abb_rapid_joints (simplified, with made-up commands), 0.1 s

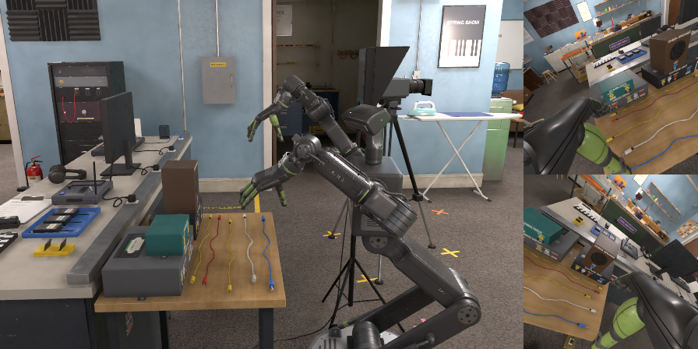R joints 142 11 -89 76 -77 97 -115, 425 14 1199, 0 0 -100, 100 0 0, 96, tips 15 -12 123, 21 106 124, 4 106 125, -13 107 122, -28 104 102. L joints 37 102 1 100 109 -81 26, 377 445 1093, 11 -29 -95, -99 -14 -7, 96, tips 15 12 123, 21 -106 124, 4 -106 125, -13 -107 122, -28 -104 102. Torso joints 273. Base. Camera 214 1678 1516, 13 -96 -26, -99 -13 -1
T_ROB_R: MoveAbsJ [141.8,11.0,-89.3,75.5,-76.7,96.9,-114.5], v10, fine, tool0;
T_ROB_R: g_MoveTo 96.0;
T_ROB_R: Set_thumb [14.9,-12.0,123.1];
T_ROB_R: Set_index [21.1,105.6,124.2];
T_ROB_R: Set_middle [3.9,106.3,125.3];
T_ROB_R: Set_ring [-12.6,106.7,121.6];
T_ROB_R: Set_little [-28.2,104.3,102.2];
T_ROB_L: MoveAbsJ [36.6,101.9,1.0,99.9,109.1,-81.0,25.7], v10, fine, tool0;
T_ROB_L: g_MoveTo 96.0;
T_ROB_L: Set_thumb [15.0,12.0,123.1];
T_ROB_L: Set_index [21.1,-105.6,124.2];
T_ROB_L: Set_middle [4.0,-106.2,125.3];
T_ROB_L: Set_ring [-12.6,-106.9,121.5];
T_ROB_L: Set_little [-28.2,-104.4,102.2];
Set_torso [272.9];
Set_base [0.0,0.0,0.0];

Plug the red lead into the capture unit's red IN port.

T_ROB_R: MoveAbsJ [141.9,11.0,-89.3,75.4,-76.7,97.0,-114.6], v10, fine, tool0;
T_ROB_L: MoveAbsJ [45.8,94.1,-7.5,102.3,105.6,-81.1,27.0], v400, fine, tool0;
